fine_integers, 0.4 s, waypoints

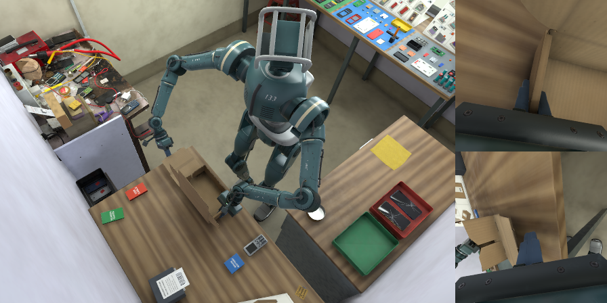R 476 -215 35, 16 71 -69, 0 -70 -72, 0. L 467 163 25, 45 -13 -89, -1 -99 14, 9. Base. Camera 827 578 1503, -35 -38 -86, -75 66 2
47565,-21476,3498,-23386,759,-1835,0,46728,16336,2464,29201,279,6894,890,0,0,0

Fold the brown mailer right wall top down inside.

47470,-17780,8906,-23483,1054,-2717,44,46763,16020,1845,30211,-222,7561,15,2,6,2
